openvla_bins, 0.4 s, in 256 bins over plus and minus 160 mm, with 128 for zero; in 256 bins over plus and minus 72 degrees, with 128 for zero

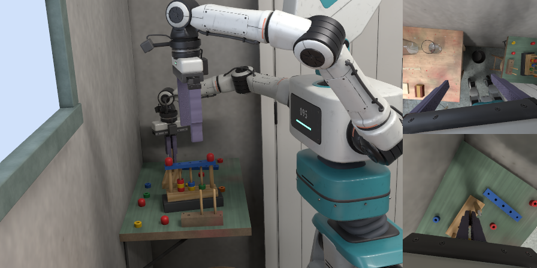R -113 107 2077, 6 95 29, 93 -16 34, 7. L -24 -14 1230, 6 96 29, -21 -27 94, 128. Base. Camera 750, -6 -96 -28

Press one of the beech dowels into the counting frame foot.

127 116 125 128 128 128 0 128 128 128 128 128 128 255 128 128 128
